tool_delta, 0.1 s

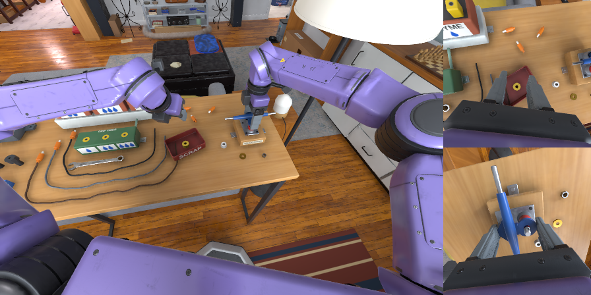R 117 433 437, 0 100 -1, 18 -1 -98, 70. L -137 371 385, 9 86 50, 98 0 -17, 40. Base. Head 10 54. Camera 515, 2 82 57, 100 -2 0

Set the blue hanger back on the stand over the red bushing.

R500500506500500500490 L500500500 B500500500
